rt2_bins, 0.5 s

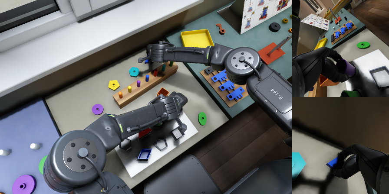R 701 -156 772, 0 0 -100, 91 -42 0, 36, tips 13 16 104, 20 65 105, 5 64 105, -8 34 49, -18 34 44. L 406 -84 849, -2 0 -100, -26 97 1, 40, tips 12 -12 105, 20 -65 105, 6 -64 105, -8 -36 47, -18 -35 43. Base. Camera 300 172 1535, 29 -24 -93, -54 -84 5

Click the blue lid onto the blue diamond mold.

0 124 129 151 128 128 128 190 130 138 123 127 123 127 128 123 126 128 129 127 128 129 128 129 131 147 128 128 128 92 128 132 128 128 123 128 128 122 128 128 130 133 128 129 130 128 128 128
